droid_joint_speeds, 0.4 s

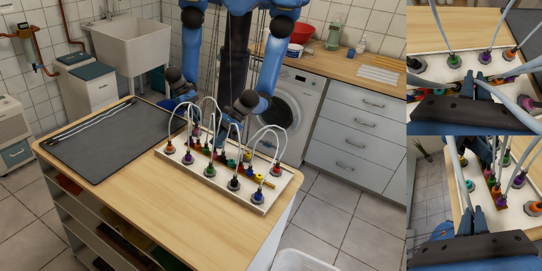R joints 3 3 130 39 -104 140, 478 -99 96, 38 60 -70, 84 -54 0, 9. L joints -13 22 104 22 -86 155, 626 1 95, 50 -50 -71, -71 -70 0, 10. Torso joints 627. Base. Camera 1554 90 820, -79 -12 -60, -18 98 5

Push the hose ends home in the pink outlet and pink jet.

[0.00, -0.01, -0.16, -0.01, 0.08, -0.06, 0.91, 0.00, 0.01, -0.17, 0.00, 0.07, -0.03, 0.91, -0.002, 0.000, 0.000, 0.000]
